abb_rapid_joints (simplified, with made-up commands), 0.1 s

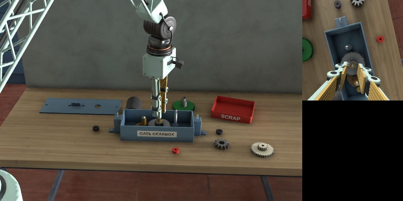R joints 44 36 110 0 33 -112, 551 -503 109, 1 -1 -100, -92 38 -1, 31. Torso joints 150. Base. Camera -731 -521 884, 87 3 -50, 4 -100 1
MoveAbsJ [44.0,36.4,110.1,0.1,32.7,-111.8], v10, fine, tool0;
g_MoveTo 30.8;
Set_torso [150.2];
Set_base [0.0,0.0,0.0];

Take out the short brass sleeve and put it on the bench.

MoveAbsJ [44.1,38.3,110.0,0.1,31.8,-111.3], v200, fine, tool0;
Set_base [0.0,0.1,0.0];
